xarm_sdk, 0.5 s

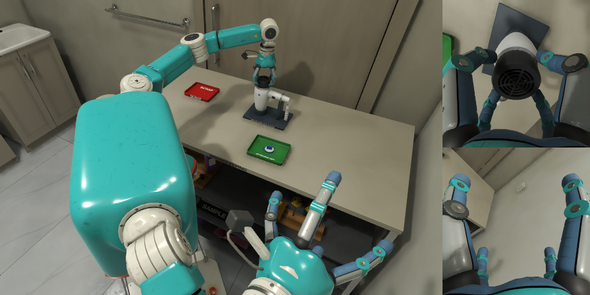R 265 -390 468, 83 55 -7, 56 -82 13, 126, tips 0 -73 123, 72 0 123, 0 72 123, -72 0 123. L 569 423 181, 0 0 -100, -34 94 0, 65, tips 0 40 123, 39 0 123, 0 -39 123, -39 0 123. Base. Camera 75 -544 796, 21 70 -69, 95 -30 -1
right.set_servo_cartesian([265.4, -389.9, 468.3, 118.2, -81.4, 95.7])
right.set_gripper_position(850)
right.move_thumb(0.0, -72.5, 123.2)
right.move_index(72.4, 0.0, 123.3)
right.move_middle(0.0, 72.4, 123.3)
right.move_ring(-72.4, 0.0, 123.3)
left.set_servo_cartesian([569.1, 422.7, 181.4, -180.0, -0.1, -160.2])
left.set_gripper_position(441)
left.move_thumb(0.0, 39.9, 122.9)
left.move_index(39.0, 0.0, 122.9)
left.move_middle(0.0, -39.0, 123.1)
left.move_ring(-39.4, 0.0, 123.0)
base.move(0.0, 0.0, 0.0)

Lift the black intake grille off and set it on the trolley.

right.set_servo_cartesian([265.4, -390.1, 468.4, 117.9, -81.4, 96.0])
left.set_servo_cartesian([568.6, 423.0, 180.6, -179.9, -0.2, -195.8])
left.set_gripper_position(455)
left.move_thumb(0.0, 40.6, 122.9)
left.move_index(40.1, 0.0, 122.9)
left.move_middle(0.0, -40.1, 123.1)
left.move_ring(-39.6, 0.0, 123.0)
